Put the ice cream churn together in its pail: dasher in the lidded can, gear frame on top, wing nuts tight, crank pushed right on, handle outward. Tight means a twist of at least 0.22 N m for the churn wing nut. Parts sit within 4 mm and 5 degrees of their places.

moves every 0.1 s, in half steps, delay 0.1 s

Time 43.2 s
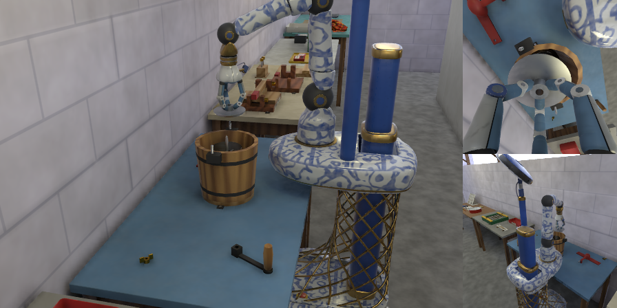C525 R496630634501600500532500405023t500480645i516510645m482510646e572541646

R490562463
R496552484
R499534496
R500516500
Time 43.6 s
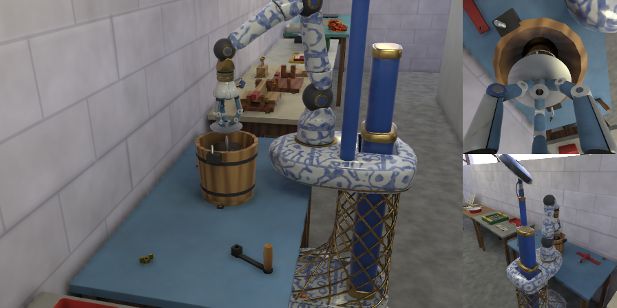C525 R493640624501600499532499405023t500481645i516510645m482510646e564542644

hold
hold
hold
R499510498
R501520497
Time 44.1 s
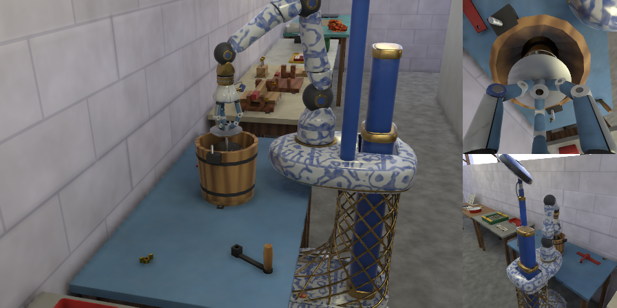C525 R493643624501600499532499405023t500481645i516510645m482510646e563543644

R501522497
R502520499
R502522499
R500526500
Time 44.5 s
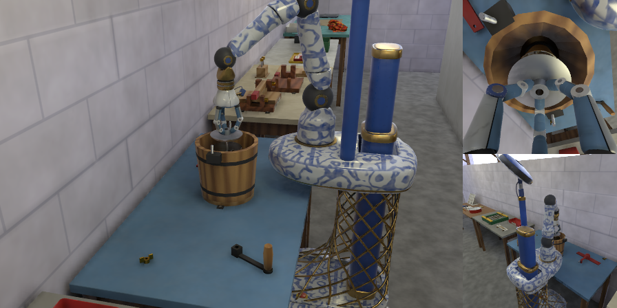C525 R493648624501600499532499405023t500481645i516510645m482510646e560543644

R499530503
R499532503
R499528503
R501524502
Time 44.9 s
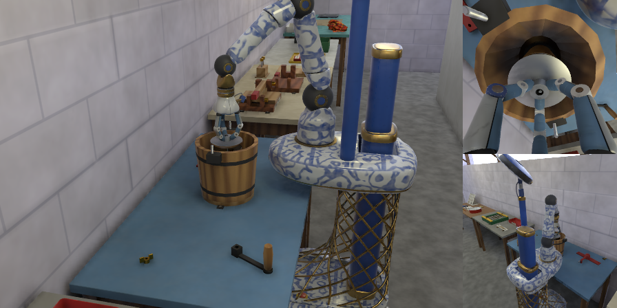C525 R493654624501600499532499405023t500481645i516510645m482510646e556544644

R500520500t499524487
R500516500
R500508500
R500502500
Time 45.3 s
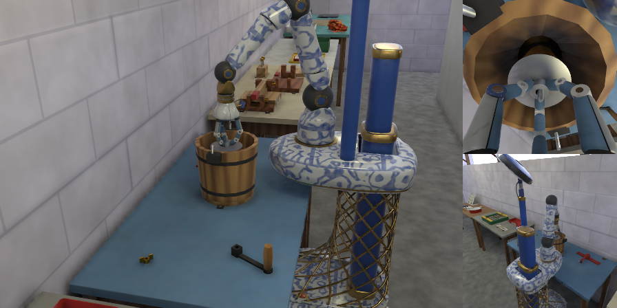C525 R493659624501600499532499405023t500480645i516510645m482510646e553545644

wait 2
Rt500513494i484492491m518490490
Rt500500499i499500500m501500500
Rt500499500i501500500m499500500
Rt500499500i501501500m499500500
Rt500499500i501501500m499501500
Rt500498500i502501500m499501500
Rt500494500i505503500m496503500
